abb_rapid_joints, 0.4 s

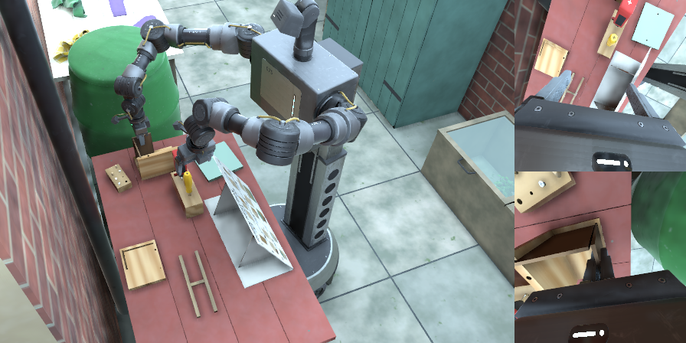R joints 81 52 -104 90 -68 -5 138, 500 -421 99, -1 1 -100, -19 -98 -1, 4. L joints 117 15 -104 103 -61 23 -86, 500 33 378, 0 -26 -97, -100 0 0, 101. Torso joints 836. Base. Camera 990 997 1576, -40 -52 -75, -81 58 4
T_ROB_R: MoveAbsJ [80.8,52.4,-104.4,89.8,-68.2,-4.7,138.0], vmax, fine, tool0;
T_ROB_R: g_MoveTo 4.0;
T_ROB_L: MoveAbsJ [116.5,15.1,-104.3,102.6,-61.2,23.2,-86.5], vmax, fine, tool0;
T_ROB_L: g_MoveTo 100.7;
Set_torso [836.2];
Set_base [0.0,0.0,0.0];

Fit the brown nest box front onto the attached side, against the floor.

T_ROB_R: MoveAbsJ [80.4,52.1,-104.6,89.6,-68.1,-5.5,138.2], vmax, fine, tool0;
T_ROB_R: g_MoveTo 1.1;
T_ROB_L: MoveAbsJ [116.5,15.0,-104.3,102.5,-61.2,23.2,-86.6], vmax, fine, tool0;
